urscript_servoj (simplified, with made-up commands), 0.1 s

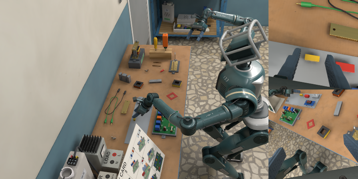R joints 55 116 -37 108 -26 74 -31, 331 -383 301, 42 67 -62, 62 -71 -34, 110. L joints 83 32 -85 78 -125 63 51, 675 175 62, 62 -2 -78, -3 -100 0, 47. Torso joints 249. Base. Camera 301 1310 1357, 22 -71 -67, -97 -20 -11
right: servoj([0.9670, 2.0298, -0.6402, 1.8911, -0.4558, 1.2984, -0.5361])
right: rq_move(0)
left: servoj([1.4512, 0.5668, -1.4920, 1.3640, -2.1796, 1.0991, 0.8849])
left: rq_move(145)
set_torso([0.249])
set_base([0.000, 0.000, 0.0000])

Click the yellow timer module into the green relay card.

right: servoj([0.9675, 2.0297, -0.6415, 1.8912, -0.4555, 1.2982, -0.5369])
left: servoj([1.4142, 0.5561, -1.5000, 1.3424, -2.2365, 1.0390, 0.9131])
set_base([0.000, 0.000, -0.0003])
